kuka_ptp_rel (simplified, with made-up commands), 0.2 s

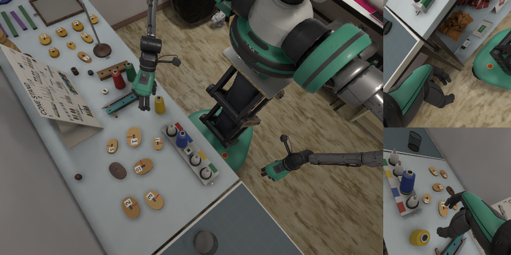R joints 52 68 -68 124 55 -50 26, 423 -162 941, -1 2 -100, 83 56 0, 61, tips 15 8 125, 24 85 126, 6 85 125, -10 40 65, -21 40 58. L joints -35 93 -41 119 164 23 -87, 118 364 716, -33 7 -94, -91 24 33, 30, tips 15 -24 124, 24 -69 125, 7 -69 126, -10 -40 66, -22 -39 59. Torso joints 330. Base. Camera 617 266 1698, -31 -28 -91, -78 62 7

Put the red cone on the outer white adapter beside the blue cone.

R: PTP_REL {A1 -0.75, A2 5.96, A3 0.76, A4 -3.08, A5 9.31, A6 5.17, A7 -10.95}
R: GRIP(61.7)
L: PTP_REL {A1 0.01, A2 -0.01, A3 0.01, A4 -0.05, A5 0.02, A6 -0.06, A7 -0.02}
L: GRIP(30.8)
